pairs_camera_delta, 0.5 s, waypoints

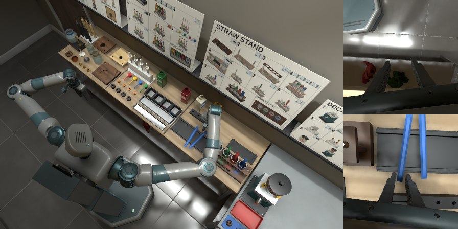R 239 117 1558, -8 54 84, -70 -63 34, 25. L -652 -130 1657, 2 46 89, -88 -41 22, 55. Base. Camera 1488, -2 -46 -89

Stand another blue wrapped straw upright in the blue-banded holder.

R: position x=-1 y=+10 z=+19 rotation rx=-0.2 ry=-0.2 rz=-0.3 grip=-25 | L: position x=+0 y=+0 z=+0 rotation rx=+0.0 ry=+0.1 rz=+0.0 | base forward=+0 left=+0 turn_left=+0.0
